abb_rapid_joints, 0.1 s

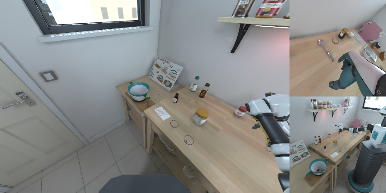R joints 17 58 80 22 -108 102, 351 -677 215, 9 4 -100, -48 -88 -8, 49, tips 15 3 125, 15 90 126, 6 44 75, -10 40 66, -21 39 59. Torso joints 428. Base. Head 0 41. Camera 76 -7 719, 75 0 -66, 0 -100 0
MoveAbsJ [17.4,57.8,79.9,22.1,-107.8,102.4], vmax, fine, tool0;
g_MoveTo 48.6;
Set_thumb [15.1,3.1,124.7];
Set_index [15.0,89.7,125.6];
Set_middle [6.4,43.8,74.5];
Set_ring [-9.5,40.3,65.8];
Set_little [-20.9,38.9,59.2];
Set_torso [428.5];
Set_base [0.0,0.0,0.0];
Set_head [0.0,41.2];

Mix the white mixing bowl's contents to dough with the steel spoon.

MoveAbsJ [17.6,55.5,71.2,17.3,-105.0,106.0], vmax, fine, tool0;
g_MoveTo 49.0;
Set_thumb [15.0,2.6,124.7];
Set_index [15.0,89.2,125.6];
Set_middle [6.4,44.1,74.0];
Set_little [-21.4,38.8,58.9];
Set_base [-0.1,0.1,0.0];
